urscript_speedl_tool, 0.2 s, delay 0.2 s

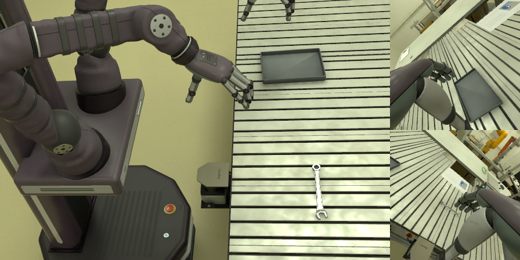R -35 779 858, 0 100 0, 100 0 -8, 114, tips 15 -24 137, 21 109 141, 4 109 141, -13 110 136, -28 111 118. L 120 849 1282, 0 100 0, -100 0 8, 114, tips 15 24 137, 21 -109 141, 4 -109 140, -13 -110 136, -28 -111 118. Camera 1056, -8 71 70, 99 11 0

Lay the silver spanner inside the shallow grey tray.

speedl(in_tool([0.000, 0.000, 0.000, 0.00, 0.00, 0.00]), a=5) # right
rq_move(23) # right
set_thumb([0.000, 0.000, 0.000]) # right
set_index([-0.015, 0.000, 0.000]) # right
set_middle([0.002, -0.199, -0.058]) # right
set_ring([0.003, -0.153, -0.020]) # right
set_little([-0.005, -0.077, 0.025]) # right
speedl(in_tool([0.000, 0.000, 0.000, 0.00, 0.00, 0.00]), a=5) # left
rq_move(0) # left
set_thumb([0.000, 0.000, 0.000]) # left
set_index([0.000, 0.000, 0.000]) # left
set_middle([0.000, 0.000, 0.000]) # left
set_ring([0.000, 0.000, 0.000]) # left
set_little([0.000, 0.000, 0.000]) # left
